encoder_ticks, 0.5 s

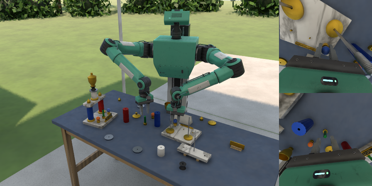R joints 108 23 -125 100 -77 60 23, 572 -97 95, 0 0 -100, 71 -70 0, 34. L joints 95 28 -115 98 91 -67 65, 576 111 51, -1 0 -100, -6 -100 0, 24. Torso joints 541. Base. Camera 1886 343 869, -86 -31 -42, -33 95 -3
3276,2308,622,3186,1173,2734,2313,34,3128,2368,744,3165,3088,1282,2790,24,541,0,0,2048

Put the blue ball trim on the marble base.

3276,2308,622,3186,1172,2734,2313,34,3119,2365,742,3163,3079,1288,2793,0,541,0,0,2048
